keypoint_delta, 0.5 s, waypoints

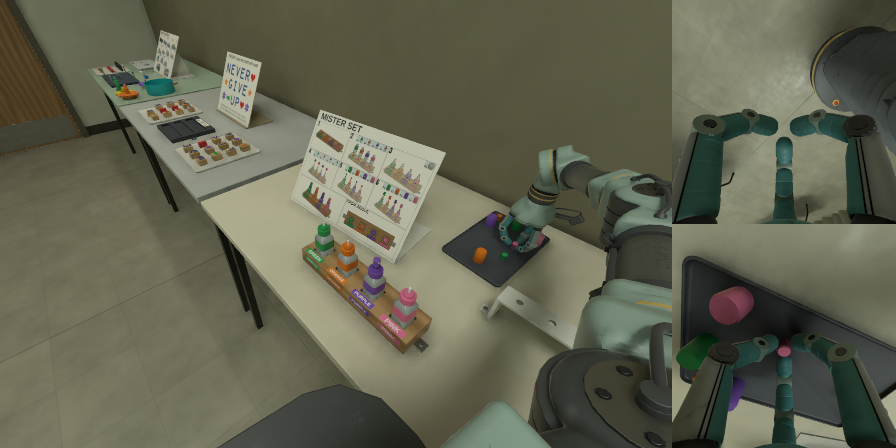R 492 550 581, 3 100 3, -85 4 -52, 17, tips 0 -16 147, 15 9 147, -15 9 147. L -440 366 85, 0 100 0, 94 1 35, 15, tips 0 16 132, 14 -8 132, -14 -8 132. Base. Camera 573, 0 64 77, 100 0 0

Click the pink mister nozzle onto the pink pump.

R500500500485500491514499509t500515494i483490491m517490491 L499500499496500499505500503t500500500i500500500m500500500 B500500500
